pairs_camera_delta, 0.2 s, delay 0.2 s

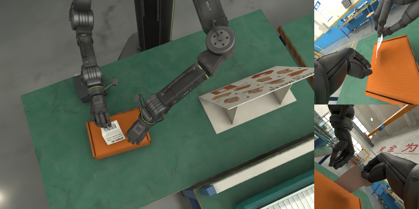R -187 76 962, 19 90 38, 18 35 -92, 0, tips 14 35 103, 19 43 105, 4 44 105, -10 41 101, -23 40 92. L -96 114 997, -15 26 95, 62 -72 29, 3, tips 13 -32 104, 17 -48 106, 4 -48 105, -11 -48 102, -23 -50 92. Base. Camera 1927, 0 -30 -95

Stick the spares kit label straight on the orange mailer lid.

R: position x=+3 y=+13 z=+20 rotation rx=-0.9 ry=-2.0 rz=+3.8 thumb thumb_x=+2 thumb_y=+10 thumb_z=-4 index index_x=-2 index_y=-9 index_z=-4 middle middle_x=+0 middle_y=-4 middle_z=-2 ring ring_x=+0 ring_y=-1 ring_z=+0 little little_x=+0 little_y=+0 little_z=+0 | L: position x=+0 y=+0 z=+0 grip=+1 thumb thumb_x=+0 thumb_y=+0 thumb_z=+0 index index_x=+0 index_y=+0 index_z=+0 middle middle_x=+0 middle_y=+0 middle_z=+0 ring ring_x=+0 ring_y=-1 ring_z=+0 little little_x=+0 little_y=+0 little_z=+0 | base forward=+0 left=+0 turn_left=+0.0
